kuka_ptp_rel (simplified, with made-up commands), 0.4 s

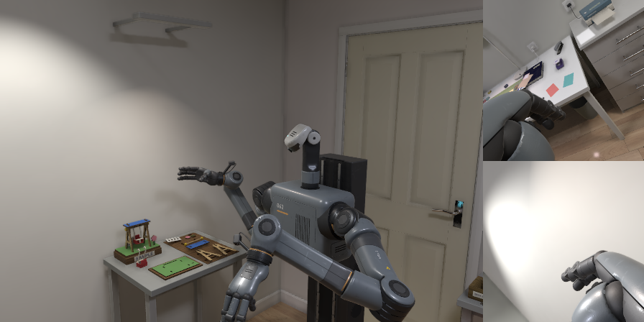R joints -17 12 91 128 -82 65 -139, 242 -533 400, 94 35 3, 34 -92 20, 96, tips 17 -13 122, 29 106 124, 6 107 125, -18 107 121. L joints 34 61 -22 129 43 -104 70, 546 258 228, 0 0 -100, -92 -39 0, 96, tips 17 13 122, 29 -106 123, 6 -107 125, -18 -107 121. Torso joints 556. Base. Camera 1056 968 776, -58 -80 -18, -81 59 0

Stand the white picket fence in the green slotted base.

R: PTP_REL {A1 0.03, A2 0.03, A3 -0.13, A4 -0.01, A5 -0.15, A6 -0.05, A7 0.02}
L: PTP_REL {A1 0.12, A2 -0.07, A3 -0.15, A4 -0.18, A5 -0.04, A6 0.05, A7 -0.04}
SET_base({forward -109.8, left 3.5, turn_left -4.10})
